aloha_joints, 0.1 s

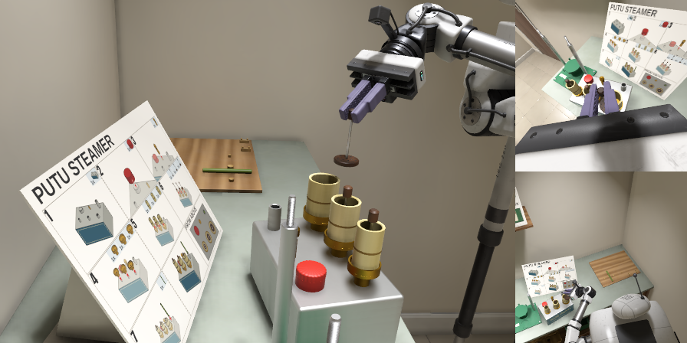R joints -113 99 58 141 117 95 -79, 545 317 303, 50 68 -54, 81 -59 0, 11. Torso joints 598. Camera 585 1030 473, 13 -92 -37, -99 -16 6
[-1.970, 1.721, 1.015, 2.469, 2.041, 1.660, -1.383, 0.10, 0.598]

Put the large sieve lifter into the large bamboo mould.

[-1.917, 1.731, 1.083, 2.426, 2.108, 1.642, -1.395, 0.00, 0.598]
